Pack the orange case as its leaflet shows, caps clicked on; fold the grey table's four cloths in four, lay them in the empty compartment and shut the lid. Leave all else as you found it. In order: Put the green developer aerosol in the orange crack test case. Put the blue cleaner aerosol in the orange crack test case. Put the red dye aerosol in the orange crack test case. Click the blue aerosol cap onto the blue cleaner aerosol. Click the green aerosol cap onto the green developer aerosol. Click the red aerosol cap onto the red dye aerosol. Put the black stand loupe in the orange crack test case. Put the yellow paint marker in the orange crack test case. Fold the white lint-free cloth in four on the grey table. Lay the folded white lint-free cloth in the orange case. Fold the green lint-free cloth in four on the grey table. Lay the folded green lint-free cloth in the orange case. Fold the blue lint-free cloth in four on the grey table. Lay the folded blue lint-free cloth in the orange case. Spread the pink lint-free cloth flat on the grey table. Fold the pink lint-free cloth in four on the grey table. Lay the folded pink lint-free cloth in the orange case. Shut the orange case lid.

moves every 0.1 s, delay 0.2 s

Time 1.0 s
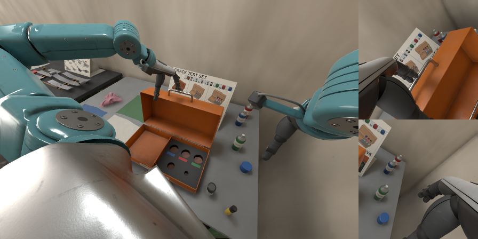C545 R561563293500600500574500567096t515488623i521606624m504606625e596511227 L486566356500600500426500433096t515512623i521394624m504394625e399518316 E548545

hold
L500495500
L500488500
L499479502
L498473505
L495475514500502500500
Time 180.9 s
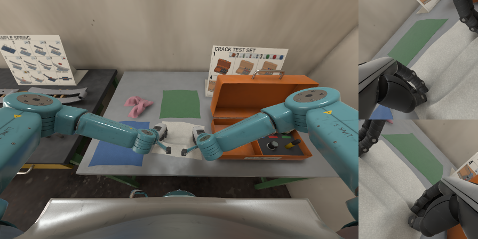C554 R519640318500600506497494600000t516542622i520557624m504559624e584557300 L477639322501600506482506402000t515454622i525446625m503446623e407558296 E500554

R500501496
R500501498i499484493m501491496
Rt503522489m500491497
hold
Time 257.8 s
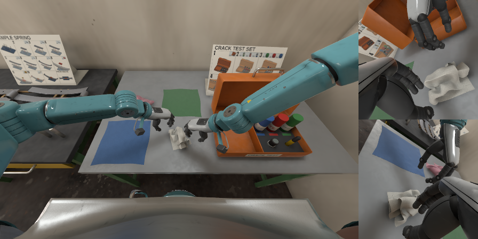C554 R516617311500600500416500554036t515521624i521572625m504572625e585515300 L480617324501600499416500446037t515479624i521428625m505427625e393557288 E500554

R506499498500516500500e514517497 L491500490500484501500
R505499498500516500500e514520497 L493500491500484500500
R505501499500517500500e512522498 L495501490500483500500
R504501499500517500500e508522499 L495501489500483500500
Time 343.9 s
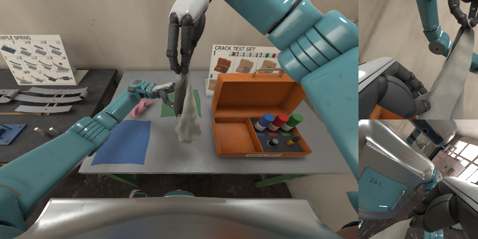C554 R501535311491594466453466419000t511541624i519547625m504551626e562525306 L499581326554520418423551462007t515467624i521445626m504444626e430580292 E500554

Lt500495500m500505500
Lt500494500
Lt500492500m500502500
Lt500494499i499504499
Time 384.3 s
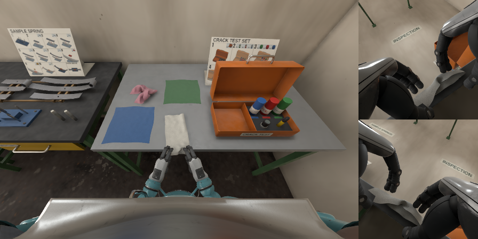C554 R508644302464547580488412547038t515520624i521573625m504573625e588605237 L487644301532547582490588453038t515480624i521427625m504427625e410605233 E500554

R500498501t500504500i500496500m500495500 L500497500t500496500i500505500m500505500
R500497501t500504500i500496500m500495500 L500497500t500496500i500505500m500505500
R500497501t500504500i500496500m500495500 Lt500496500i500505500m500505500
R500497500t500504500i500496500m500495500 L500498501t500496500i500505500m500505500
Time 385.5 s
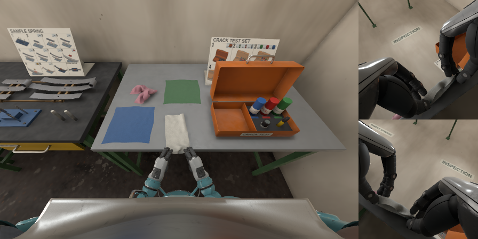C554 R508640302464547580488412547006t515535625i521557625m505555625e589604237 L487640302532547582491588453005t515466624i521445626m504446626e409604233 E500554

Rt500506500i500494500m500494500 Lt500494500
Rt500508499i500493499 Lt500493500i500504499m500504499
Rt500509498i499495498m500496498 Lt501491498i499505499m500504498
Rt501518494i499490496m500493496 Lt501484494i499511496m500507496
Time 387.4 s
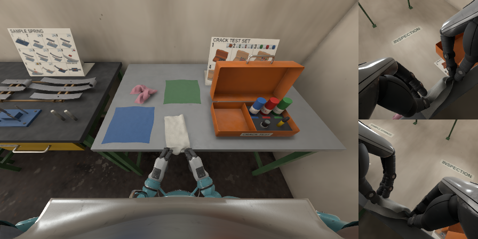C554 R508640302464547580488412547000t514539626i517551626m505550627e589604237 L487641301532547582490588453016t515469625i521438626m504438626e408604233 E500554

R500497501 L500501499t500503499
R500496500 L500501498m500498500
R500496500 L500501498
R500496500 L500501498
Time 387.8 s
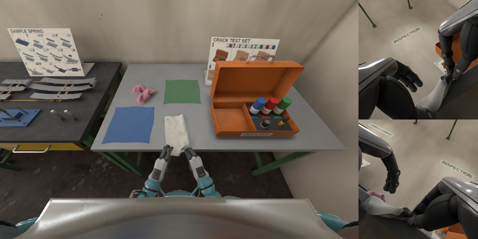C554 R508639302464548580488412547000t514539626i517551626m505550627e590604236 L487641301532547582490588453050t515486624i521421626m504421625e409604232 E500554

R500496500 L500502498
R500497500
R500497500 L500501499
R500497500 L500501499
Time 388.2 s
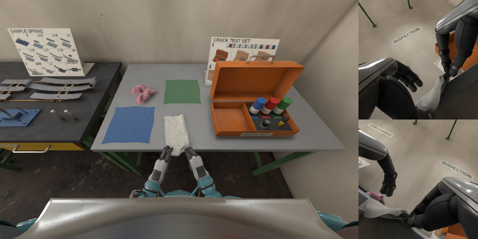C554 R508637302464547580488412547000t514539626i517551626m505550627e590604236 L487642300532547582491588453050t515486624i521421626m504421625e409604232 E500554

R500496500 L500501498
R499497501 L500501498
R499498502
R500499502
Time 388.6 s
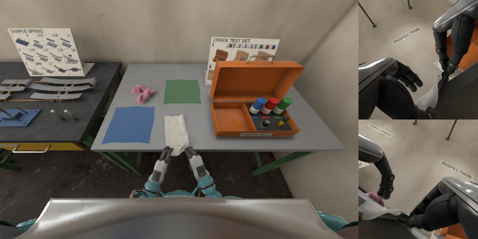C554 R508636302464547580488412547000t514539626i517551626m505550627e591603236 L487642299532547582491588453050t515486624i521421626m504421625e409605232 E500554

R500500502
hold
hold
hold
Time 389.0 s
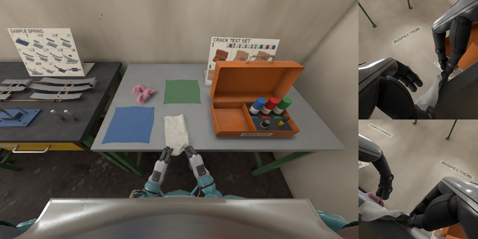C554 R507636303464547580488412547000t514539626i517551626m505550627e591603236 L487642299532547582491588453050t515486624i521421626m504421625e409605232 E500554

hold
hold
hold
hold
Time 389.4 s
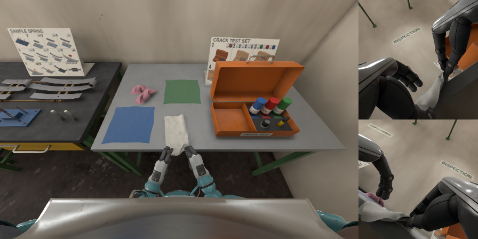C554 R507636303464547580488412547000t514539626i517551626m505549627e591603237 L487642299532547582491588453050t515486624i521421626m504421625e409605232 E500554

hold
L500502500501501500500t500503501i500497500m500497500
R501501500 L501503500503503500500
R501502500 L502504500505505499500
R501503499 L502506500506507499500t500501500
R500503499 L503507500506508499500
R500503499 L503506502506507499500
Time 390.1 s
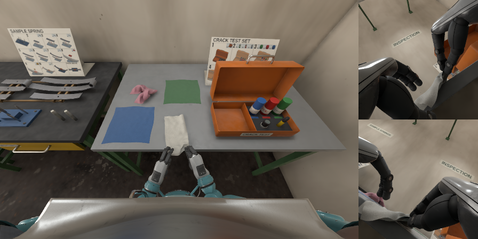C554 R508636303464547580488412547000t514539626i517551626m505549627e591603237 L488643299536544583489590457055t515488625i521418626m504418625e409605234 E500554

R501503499 L503504504504505500500
R501503499 L502502506
R501503499 L502500507500500500500
R501503499 L501500508
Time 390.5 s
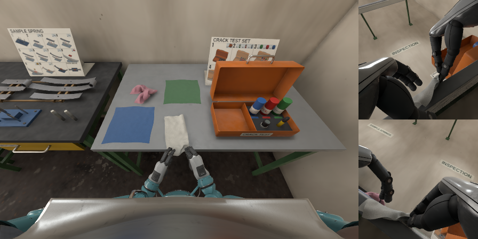C554 R508637303464547580488412547000t514539626i517551626m505549627e591603236 L489645300544537582486593466056t515489625i521418626m504418625e411605238 E500554

R501503499 L501501507
R500502499 L501501506
R500502499 L501500505
L500500504
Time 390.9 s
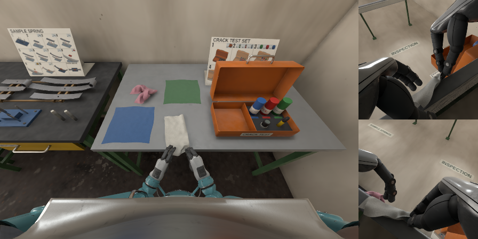C554 R508639302464547580488412547000t514539626i517551626m505549627e591604236 L490645303544536582486593466056t515489625i521418626m504418625e412605240 E500554

L500500502
hold
hold
L501498501t500499500i500501500
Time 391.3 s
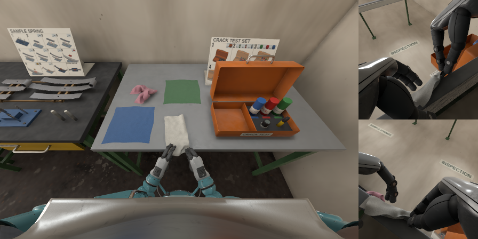C554 R508639302464547580489412547000t514538626i517551626m505549627e590604236 L490646304544537582486593466056t515489625i521418626m504418625e412605241 E500554

L501496501t500494500i500504500m500502500
L500495500t500498500i500502500
L499496499t500495500i500505500m500505500
L499496499t500496500i500505500m500505500
L500496499t500496500i500505500m500505500
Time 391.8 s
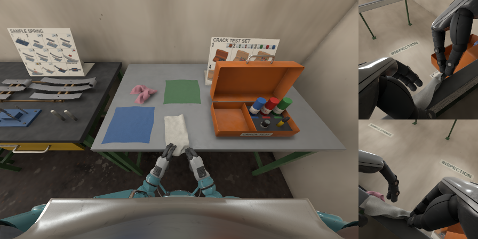C554 R508639302464547580489412547000t514538626i517551626m505549627e590604236 L490644305544537582486593466050t515486625i521421626m504419625e412605241 E500554

L500496499t500496500i500505500m500505500
L500496499t500496500i500506500m500505500
L499496498t500495500m500505500
L499497498t500495500i500505500m500505500
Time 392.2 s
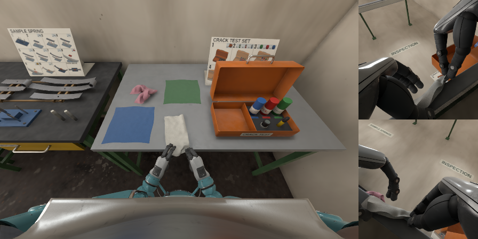C554 R508639302464547580489412547000t514538626i517551626m505549627e590604236 L490642304544537582486593466041t515482625i521426626m504425625e410605240 E500554

L499497497t500495500m500505500
L500497497t500497499m500501500
L500498497t500491498i500507498m500503499
L500498497t500495500i500506500m500505500
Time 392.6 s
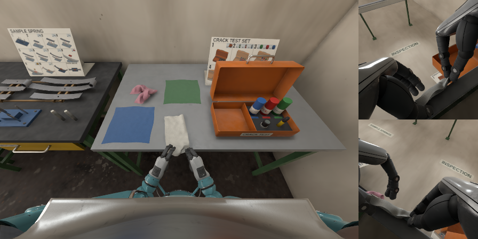C554 R508639302464547580489412547000t514538626i517551626m505549627e590604236 L490641303544537582486593466029t515476625i521432626m504432625e409604240 E500554

L499498496
L499498496t500498501i500503501m500504501
L500499497t500496500i500505500m500505500
L500499497t500495500i500506500m500505500
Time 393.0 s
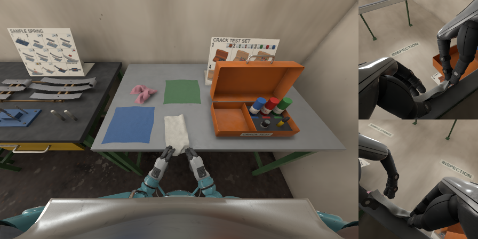C554 R508639302464547580489412547000t514538626i517551626m505549627e590604236 L490640302544537582486593466018t515470624i521438625m504436625e408604239 E500554

L500500497t500495500i500506500m500506500
L499500497t500495500i500506500m500505500
L499501498t500495500i500506500m500506500
L500502499t500495500i500507499m500506500
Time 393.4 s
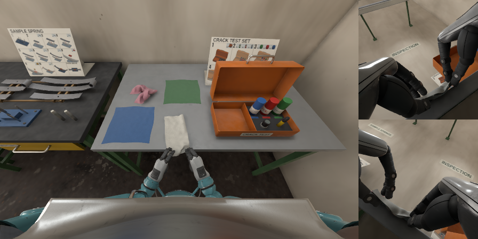C554 R508639302464547580489412547000t514538626i517551626m505549627e590604236 L490640300544537582486593466007t516465625i521444626m504442626e408604238 E500554

Lt499495500m500506500
Lt499492499i500506498m500507499
L500500500t500489497i499507498m500504498
Lt501481493i498512495m501506496
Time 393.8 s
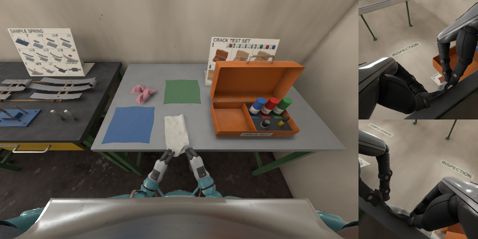C554 R508639302464547580489412547000t514538626i517551626m505549627e590604236 L490640300544537582486593466000t515464626i521449626m504448627e408604238 E500554

Lt502473490i497517493m501508495
Lt502474490
hold
hold
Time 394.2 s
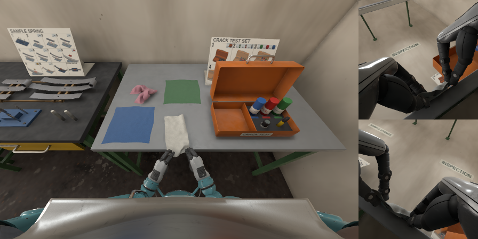C554 R508639302464547580489412547000t514538626i517551626m505549627e590604236 L489640300544537582486593466000t515463626i522450626m504449626e408604238 E500554

Lm501508496
Li495513494
hold
hold
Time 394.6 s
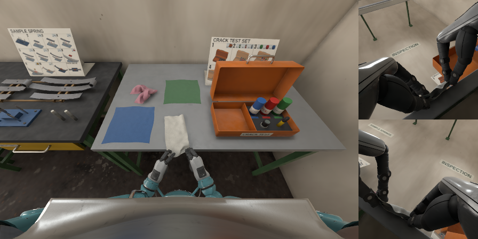C554 R508639302464547580488412547000t514538626i517551626m505549627e590604236 L490640300544537582486593466000t514465626i524453625m504450625e408604238 E500554

hold
R501495501499500500500 L499496501497499500500i495509495
R501489503498499500500 L499491502495498499500
R501483505497498500500 L500485504492496499500i495510495
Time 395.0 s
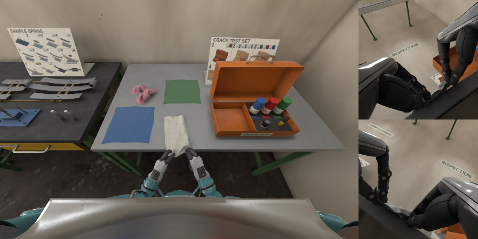C554 R508639302464547580488412547000t514538626i517551626m505549627e590604236 L490640300544536582486593466000t513461625i525455624m504450625e408604238 E500554

R501479506496497499500 L500482505490495499500i498513494
R501475508494497499500 L500477507489495499500
R500473510493498500500 L499474509488496500500i496512495
R500473511492500500500 L499472512489497500500i499514494
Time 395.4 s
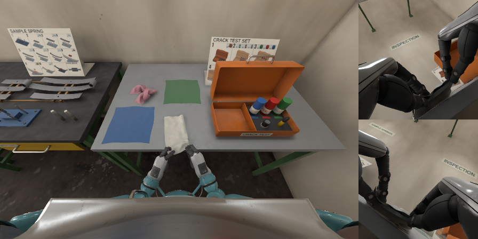C554 R509633304462551577487415550000t514538626i517551626m505549627e595601237 L489635302541545580489589455000t513461625i524454624m504450626e405603235 E500554

R499473512491501500500 L498472513490499500500
R499473512491501500500 L499472513490500500500
R500473513491500500500e504496513 L500472513491500500500
R500474512491500499500e504496518 L499473513491500500500
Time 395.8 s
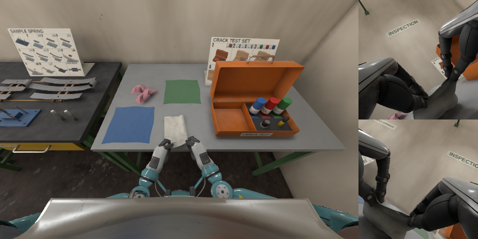C554 R508622308462560570486421560000t514539626i517551626m505549627e599599237 L489624306538558573492580441000t511461625i520453624m504449626e401601233 E500554

R500474512491501499500e501496520 L499473514491500499500
R499474513492501500500 L499473514491500499500
R499474513492501500500 L499473514491500500500
R499474512491501500500 L499473513491500500500e499494529
